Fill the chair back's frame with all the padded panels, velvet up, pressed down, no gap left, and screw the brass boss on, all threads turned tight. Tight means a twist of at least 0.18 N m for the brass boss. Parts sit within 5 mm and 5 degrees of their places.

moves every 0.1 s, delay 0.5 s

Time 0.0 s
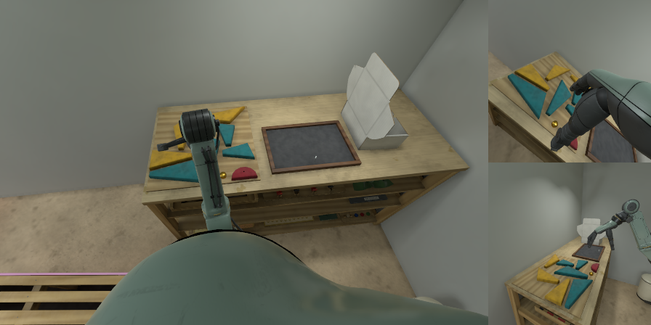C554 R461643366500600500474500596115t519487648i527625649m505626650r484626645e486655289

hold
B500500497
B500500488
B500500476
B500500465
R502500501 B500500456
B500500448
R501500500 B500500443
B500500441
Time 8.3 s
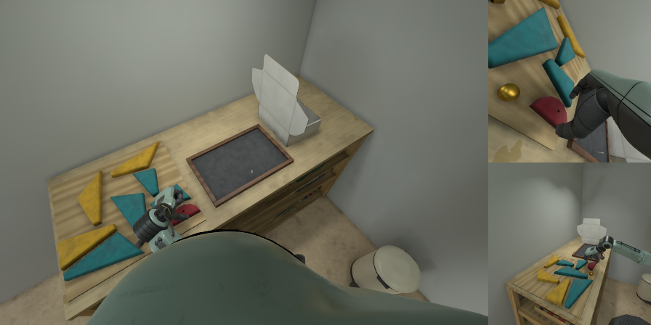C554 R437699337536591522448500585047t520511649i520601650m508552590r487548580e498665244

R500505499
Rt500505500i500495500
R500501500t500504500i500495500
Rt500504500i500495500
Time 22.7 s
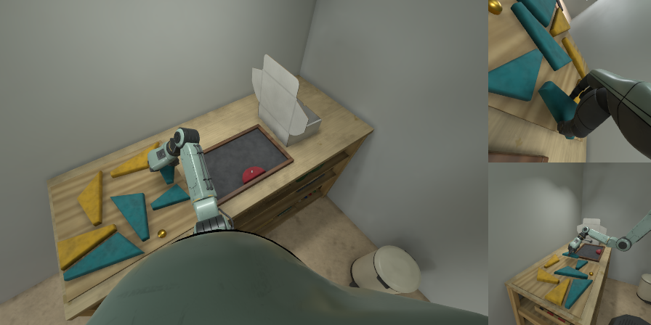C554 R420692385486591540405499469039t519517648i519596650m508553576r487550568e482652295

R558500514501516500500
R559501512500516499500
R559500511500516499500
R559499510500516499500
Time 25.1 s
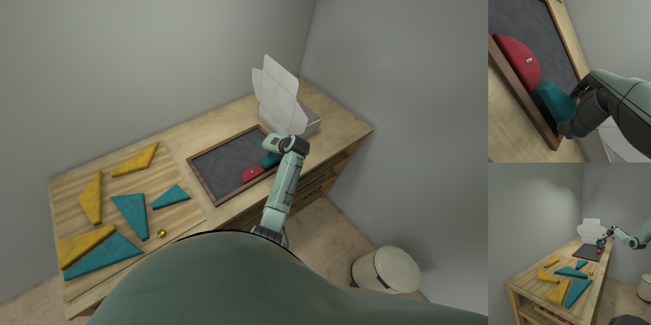C554 R536695403529591531427500568039t520517649i519596650m508554575r487552567e514654289

R500512500
R500509500
R500505500
R500502500
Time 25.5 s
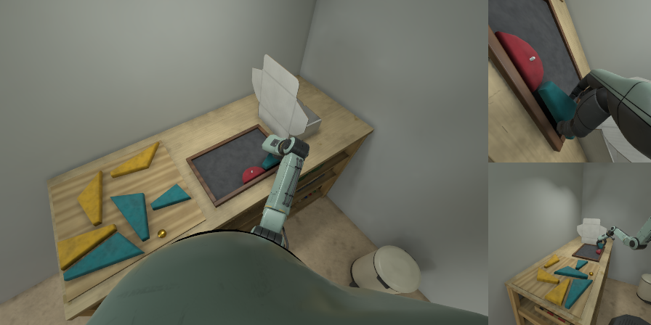C554 R537700403529591531427501568039t520517649i519596650m508554575r487552567e513654289

R501501500
hold
Rt500510499i501490499
Rt500503500i500497500
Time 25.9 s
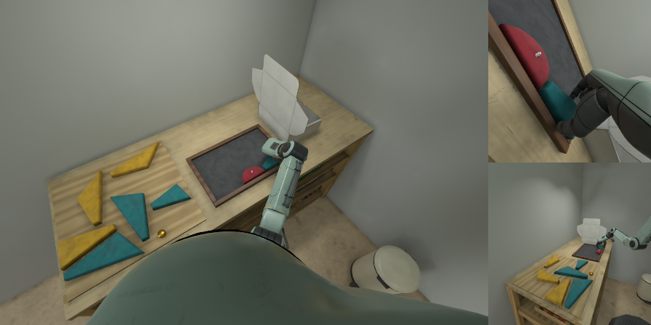C554 R537703403529591531427501568039t520517649i519596650m508554575r487552567e513654288

Rt500499500i500501500
hold
Rt500499500i500501500
Rt500499500
Rt500497500i500503500
Rt500495500i500504500m500499504r500498503
Rm500498508r500497507
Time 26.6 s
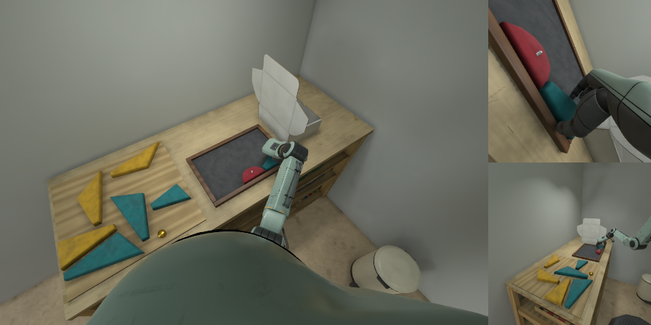C554 R537703403529591531427500568041t520516649i519598650m508554575r487552567e513654288

Rm500498509r500497508
R500499500m500500508r500498507
R500492500m500500506r500499505
R499485500r500500504
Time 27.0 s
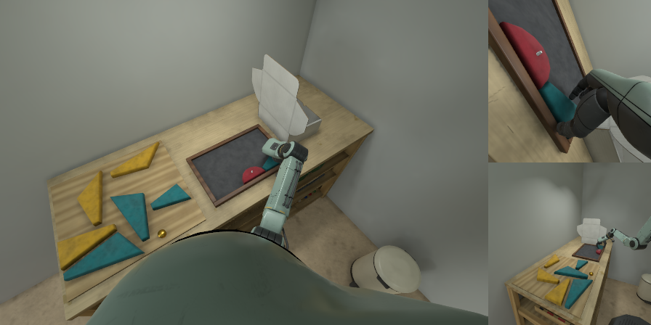C554 R537703403529591531427500568044t520514649i519600650m508554576r487552567e513654288

R498483501501500501500m500500502
R496485504501500502500
R491491510502500503500
R485498516504500504500
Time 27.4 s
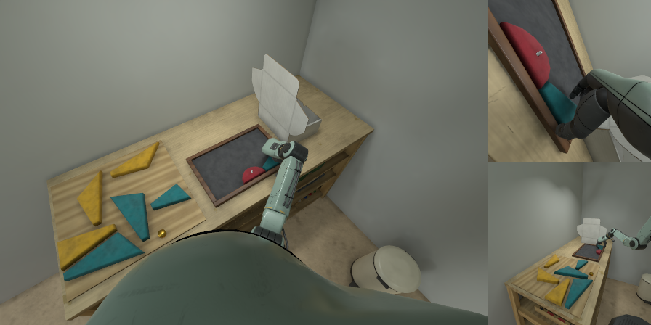C554 R537702403529591531427500568048t520510649i519602650m508552587r487548577e513654288

R484503517505500505500
R486505515504500504500
R492507508502500502500
R497507502501500501500
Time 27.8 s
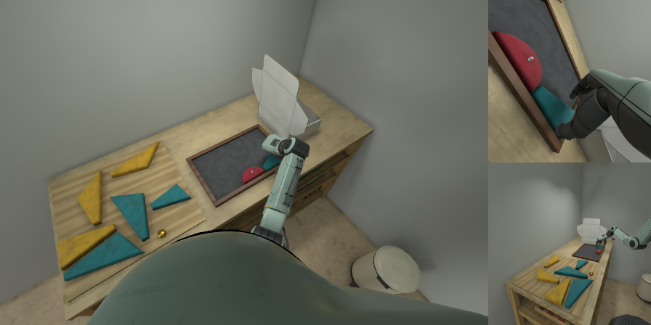C554 R535696405527591532427498568048t520510649i519602650m508552589r487548579e514654290

R500507500
R500506499
hold
hold
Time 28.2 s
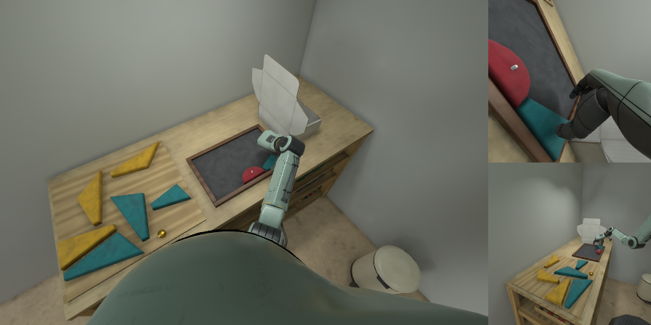C554 R529698411522590537427490568048t520510649i519602650m508552589r487548580e513653292

Rt502500500
hold
R501504500t503497500i500502499
R500498500t503493501i500506500
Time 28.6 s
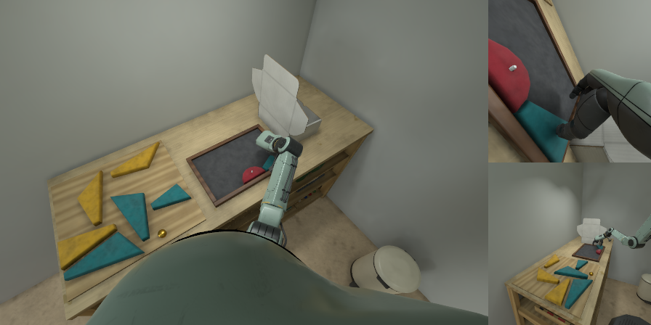C554 R529699412522590538427489568048t518511649i519602650m508552589r487548580e513653292

R498491498t503488500i500508500
R491483493
R483479487501501500500t499497500
R473485480501501499500
R465494474500501499500t499502500
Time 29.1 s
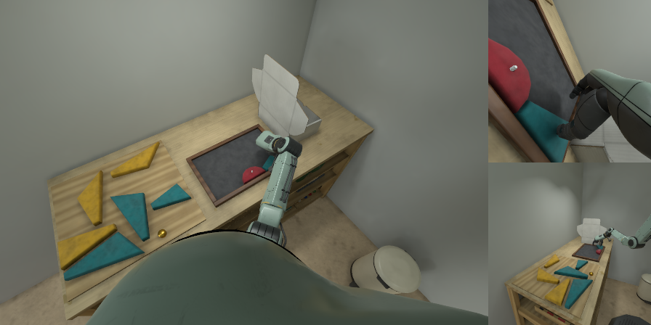C554 R528699412522590537428490568049t518510648i519603650m508552589r487548580e513653292

R458499470500502498500
R454500467500503498500
R452501465500502499500
R452500465500502499500
